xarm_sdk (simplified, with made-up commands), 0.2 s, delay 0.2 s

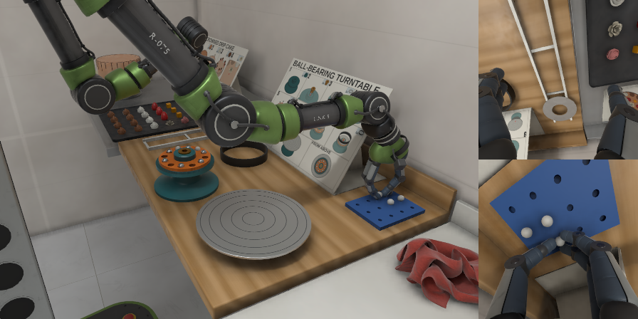R 697 -379 27, 0 0 -100, -87 50 0, 4, tips 0 -11 145, 12 11 147, -12 9 146. L 533 281 131, 0 -1 -100, 42 91 -1, 126, tips 0 86 139, 12 -85 140, -12 -85 140. Base. Camera -58 -837 522, 51 73 -45, 82 -57 0
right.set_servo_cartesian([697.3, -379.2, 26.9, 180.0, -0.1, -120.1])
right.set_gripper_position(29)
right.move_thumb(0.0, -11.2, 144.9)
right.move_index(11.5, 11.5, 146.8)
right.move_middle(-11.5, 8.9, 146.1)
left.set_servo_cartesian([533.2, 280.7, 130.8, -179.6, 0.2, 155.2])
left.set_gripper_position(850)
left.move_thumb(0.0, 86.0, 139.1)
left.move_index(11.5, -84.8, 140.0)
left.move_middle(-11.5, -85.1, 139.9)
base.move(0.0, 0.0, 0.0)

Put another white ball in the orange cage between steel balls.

right.set_servo_cartesian([681.0, -368.0, 52.3, 179.8, -0.1, -118.1])
right.set_gripper_position(0)
right.move_thumb(0.0, -1.9, 140.8)
right.move_index(11.5, 3.6, 144.0)
right.move_middle(-11.5, 4.7, 144.2)
left.set_servo_cartesian([533.0, 280.5, 131.0, -179.6, 0.2, 155.2])
left.move_thumb(0.0, 86.3, 139.0)
left.move_index(11.5, -85.4, 140.1)
left.move_middle(-11.5, -84.8, 140.6)
base.move(0.1, 0.0, 0.0)
